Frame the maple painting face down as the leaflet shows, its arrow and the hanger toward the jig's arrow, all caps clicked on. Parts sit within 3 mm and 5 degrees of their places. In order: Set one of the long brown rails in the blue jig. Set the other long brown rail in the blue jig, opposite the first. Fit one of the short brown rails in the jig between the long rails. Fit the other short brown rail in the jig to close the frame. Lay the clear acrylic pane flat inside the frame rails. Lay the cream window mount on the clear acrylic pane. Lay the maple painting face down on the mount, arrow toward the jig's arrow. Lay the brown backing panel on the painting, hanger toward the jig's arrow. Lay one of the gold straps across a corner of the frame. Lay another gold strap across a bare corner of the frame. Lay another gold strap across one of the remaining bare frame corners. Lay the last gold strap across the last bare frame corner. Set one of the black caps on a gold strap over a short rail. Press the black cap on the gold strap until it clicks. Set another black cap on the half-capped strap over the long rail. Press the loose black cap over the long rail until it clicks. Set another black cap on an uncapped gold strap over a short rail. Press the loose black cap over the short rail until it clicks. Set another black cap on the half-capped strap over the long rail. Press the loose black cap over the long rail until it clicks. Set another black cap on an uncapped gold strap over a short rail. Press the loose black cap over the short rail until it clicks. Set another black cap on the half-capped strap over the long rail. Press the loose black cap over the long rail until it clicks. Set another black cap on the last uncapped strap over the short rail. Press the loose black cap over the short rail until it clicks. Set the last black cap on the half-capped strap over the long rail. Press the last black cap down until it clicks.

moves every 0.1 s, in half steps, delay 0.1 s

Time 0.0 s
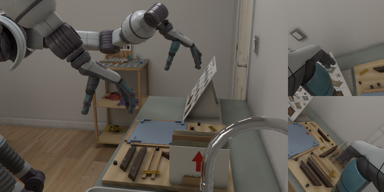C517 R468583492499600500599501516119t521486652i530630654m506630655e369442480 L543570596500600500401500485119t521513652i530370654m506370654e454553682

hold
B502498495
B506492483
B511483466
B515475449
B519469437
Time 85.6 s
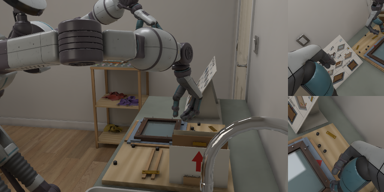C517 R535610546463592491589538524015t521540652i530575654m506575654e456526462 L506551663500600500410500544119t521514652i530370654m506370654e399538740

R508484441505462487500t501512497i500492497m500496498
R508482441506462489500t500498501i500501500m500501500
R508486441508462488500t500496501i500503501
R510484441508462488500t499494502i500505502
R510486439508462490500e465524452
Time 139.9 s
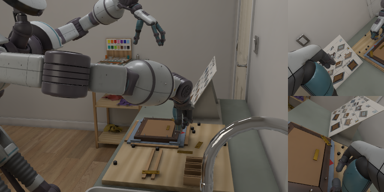C517 R537629542501600501541499591008t525538633i526579635m508554592e446548443 L506551663501600500410501544119t521514652i530370654m506370654e399539740

R507524405498468500500e481546479
R507530425498474500500e490538490
R504534450498482502500e498530500
R503528475498490502500
R500514492
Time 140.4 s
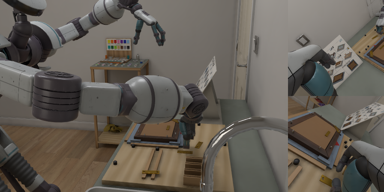C517 R538634524500600501520499598008t525538633i526579635m508554592e443557440 L506551663500600500410500544119t521514652i530370654m506370654e399539740

R500506498
hold
hold
R500508498498500498500
R498516498
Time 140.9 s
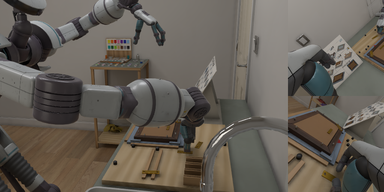C517 R538636523500600500519500598008t525538633i526579635m508554592e443558440 L506551663500600500410500544119t521514652i530370654m506370654e399539740

R498518498498502498500
R500516498
R500512498
R498512500
hold
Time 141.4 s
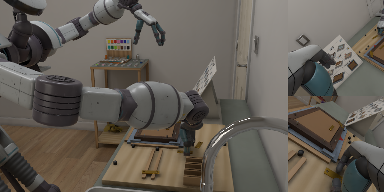C517 R538640522501600499520501598008t525538633i526579635m508554592e443559440 L506551663500600500410500544119t521514652i530370654m506370654e399539740

R500504500
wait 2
Rt499503500i500497500
Rt500505500i501496500
hold
Rt500503500i500496501
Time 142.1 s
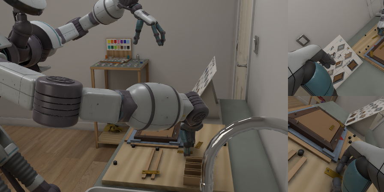C517 R538640522501600499520501598005t524541633i526577635m508554592e443560440 L506551663500600500410500544119t521514652i530370654m506370654e399539740

Rt500502500i500496501
Rt500499499i500499500
Rt501502498i501497498m500500497
Rt501505497i501495497m500499496
R498492500500498500500m500500496
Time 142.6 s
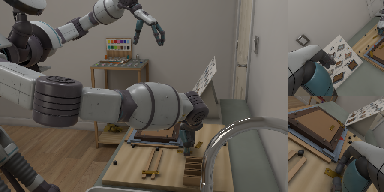C517 R538640522501600499520501598002t524542633i527575635m509554592e443560440 L505551663500600500410500544119t521514652i530370654m506370654e399539740

R496474503500496500500t501507497i501494498m500500496
R495454513500488500500m500500496e507476505
R489444525500478500500t500507497i501493497m500500496e513472512
R485448534500468500500m500500496e519480521
R483462536500464500500e521492524
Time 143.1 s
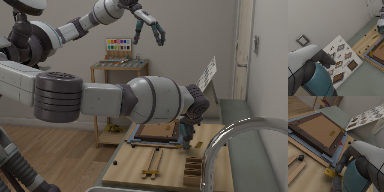C517 R537633524501600499512501599002t524542633i527575635m509554585e444556441 L506551663500600500410500544119t521514652i530370654m506370654e399539740

R482480539500464502500m500500496e525500530
R482492539500464502500e528506535
R483494538500464502500e526504535
R482498541500464502500m500502499e529506539
R480504539500464502500e526508537
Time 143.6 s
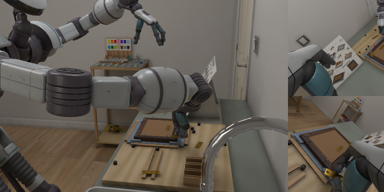C517 R532627534501600500480500598002t524542633i527575635m509554580e450555448 L506551663500600500410500544119t521514652i530370654m506370654e399539740

R482500539500462500500e524504538
R481502537500464500500e527504541
R485500534500468502500
R487502527500474502500
R490510519498482500500
